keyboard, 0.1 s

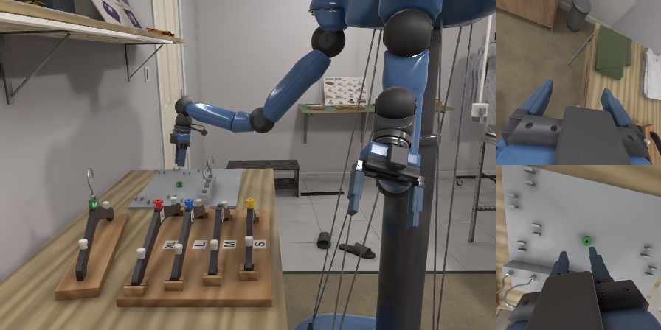R -284 408 1616, -14 99 -6, -34 1 94, 41. L 227 270 667, -25 77 -59, -96 -27 6, 94. Base. Camera 528, -1 25 97, 100 2 0

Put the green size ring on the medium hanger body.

R> a3 f12 w6
